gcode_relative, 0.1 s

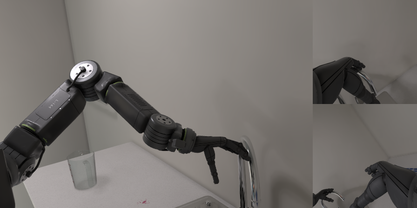R 492 -51 377, 23 96 -14, 97 -22 6, 81, tips 13 -10 103, 18 89 104, 3 90 105, -11 90 102, -24 88 86. L 617 334 327, 52 -10 -85, -73 -57 -38, 81, tips 13 11 103, 19 -87 105, 4 -90 105, -11 -90 102, -24 -88 86. Camera 727 -519 733, -31 92 -25, 95 29 -11

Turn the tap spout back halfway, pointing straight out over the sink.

T1 G91 G1 X0.6 Y-0.6 Z-0.1
T2 G91 G1 X14.3 Y1.2 Z-1.4
